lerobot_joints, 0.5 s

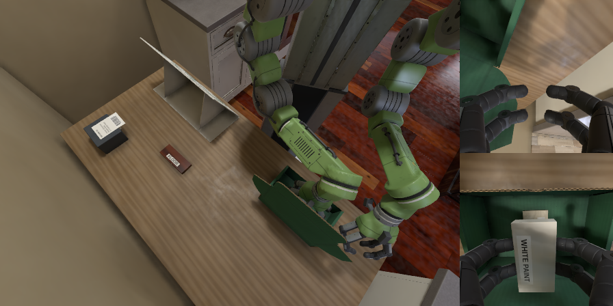R joints -40 -20 58 65 47 -130 27, 373 46 902, 0 0 -100, 50 87 0, 44, tips 18 -31 132, 18 29 130, -18 29 130, -18 -31 130. L joints 0 -40 55 92 27 -91 -64, 489 197 953, 53 -1 -85, 2 100 0, 22, tips 19 19 130, 18 -18 130, -18 -19 131, -18 19 130. Torso joints 801. Base. Camera 573 -184 1625, -40 -8 -91, -24 97 2
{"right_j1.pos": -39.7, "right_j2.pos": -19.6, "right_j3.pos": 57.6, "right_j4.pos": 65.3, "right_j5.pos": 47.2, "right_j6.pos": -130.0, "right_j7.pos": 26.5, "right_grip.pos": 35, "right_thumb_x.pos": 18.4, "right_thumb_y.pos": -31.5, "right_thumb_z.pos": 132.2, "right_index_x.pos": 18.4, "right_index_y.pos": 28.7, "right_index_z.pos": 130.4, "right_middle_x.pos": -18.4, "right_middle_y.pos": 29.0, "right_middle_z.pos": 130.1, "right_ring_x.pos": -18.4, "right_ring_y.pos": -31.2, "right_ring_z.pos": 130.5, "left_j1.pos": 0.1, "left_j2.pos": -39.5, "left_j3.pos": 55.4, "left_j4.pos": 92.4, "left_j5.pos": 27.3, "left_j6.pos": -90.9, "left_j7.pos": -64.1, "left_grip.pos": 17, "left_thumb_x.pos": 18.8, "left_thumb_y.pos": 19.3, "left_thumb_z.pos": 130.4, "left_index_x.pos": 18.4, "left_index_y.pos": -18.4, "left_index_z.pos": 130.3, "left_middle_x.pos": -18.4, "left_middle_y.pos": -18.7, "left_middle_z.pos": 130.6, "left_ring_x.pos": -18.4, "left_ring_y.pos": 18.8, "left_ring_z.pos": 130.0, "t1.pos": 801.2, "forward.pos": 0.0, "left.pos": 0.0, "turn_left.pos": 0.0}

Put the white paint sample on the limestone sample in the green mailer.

{"right_j1.pos": -39.6, "right_j2.pos": -18.6, "right_j3.pos": 54.1, "right_j4.pos": 65.3, "right_j5.pos": 44.4, "right_j6.pos": -125.7, "right_j7.pos": 23.7, "right_grip.pos": 23, "right_thumb_x.pos": 18.4, "right_thumb_y.pos": -20.9, "right_thumb_z.pos": 128.7, "right_index_x.pos": 18.4, "right_index_y.pos": 13.2, "right_index_z.pos": 124.8, "right_middle_x.pos": -18.4, "right_middle_y.pos": 14.6, "right_middle_z.pos": 125.6, "right_ring_x.pos": -18.4, "right_ring_y.pos": -14.0, "right_ring_z.pos": 124.0, "left_j1.pos": 0.1, "left_j2.pos": -39.5, "left_j3.pos": 55.3, "left_j4.pos": 92.3, "left_j5.pos": 27.3, "left_j6.pos": -90.8, "left_j7.pos": -64.2, "left_grip.pos": 17, "left_thumb_x.pos": 18.8, "left_thumb_y.pos": 19.4, "left_thumb_z.pos": 130.4, "left_index_x.pos": 18.4, "left_index_y.pos": -17.8, "left_index_z.pos": 129.9, "left_middle_x.pos": -18.4, "left_middle_y.pos": -18.9, "left_middle_z.pos": 130.8, "left_ring_x.pos": -18.4, "left_ring_y.pos": 18.1, "left_ring_z.pos": 129.4, "t1.pos": 801.2, "forward.pos": 0.1, "left.pos": -0.1, "turn_left.pos": 0.0}
